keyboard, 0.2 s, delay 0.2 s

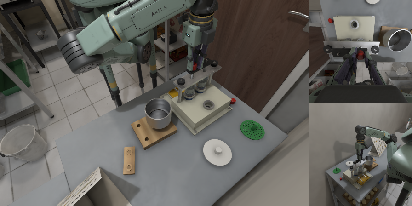R 115 373 460, 1 100 0, -83 1 -56, 20. Base. Camera 609, -4 78 62, 100 6 0

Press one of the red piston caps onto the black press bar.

> z13
